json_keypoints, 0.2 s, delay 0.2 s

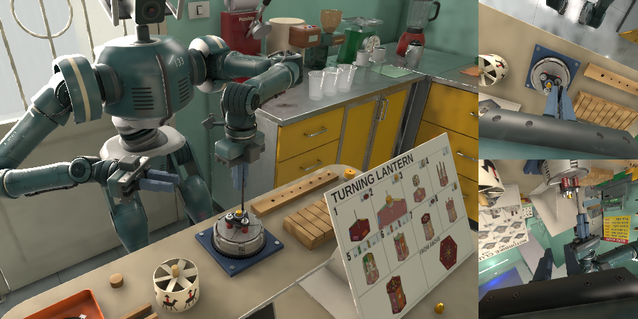R 443 -146 1013, 78 63 0, -63 78 -1, 22. L 497 3 983, 0 1 -100, -13 99 1, 5. Base. Camera 1049 -415 1456, -69 52 -51, 60 80 1
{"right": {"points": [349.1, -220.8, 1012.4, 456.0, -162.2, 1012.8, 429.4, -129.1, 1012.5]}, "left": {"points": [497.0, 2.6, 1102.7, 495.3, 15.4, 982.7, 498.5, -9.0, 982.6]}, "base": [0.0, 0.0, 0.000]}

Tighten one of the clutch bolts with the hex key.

{"right": {"points": [349.1, -221.0, 1012.6, 456.1, -162.6, 1012.7, 429.5, -129.4, 1012.5]}, "left": {"points": [497.3, 7.2, 1102.7, 501.8, 16.5, 982.7, 492.5, -1.3, 982.6]}, "base": [-0.2, 0.1, 0.000]}
